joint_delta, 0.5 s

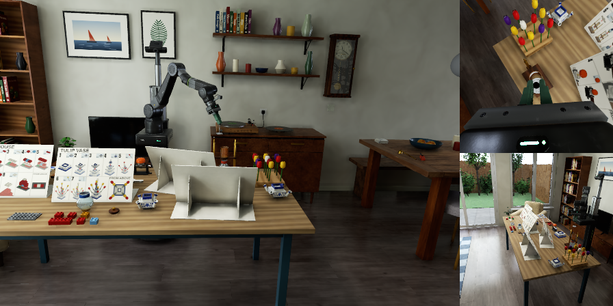R joints -52 46 56 8 49 164, 539 548 370, 21 45 -87, 90 -44 -1, 12. Torso joints 526. Base. Camera 2601 561 732, -96 3 -27, 2 100 3

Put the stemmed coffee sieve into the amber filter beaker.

R490580468510447488488 B500500500
